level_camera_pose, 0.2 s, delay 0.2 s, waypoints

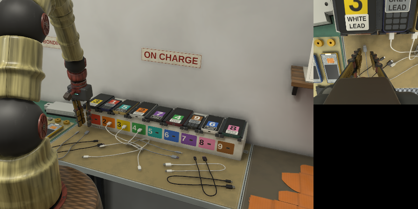R -299 615 1198, 5 99 11, 93 0 -36, 28. Base. Camera 682, 1 40 92, 100 -3 0
R425654549505599511593500464028 B500500500

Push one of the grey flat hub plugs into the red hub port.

R425659548504599512593500464028
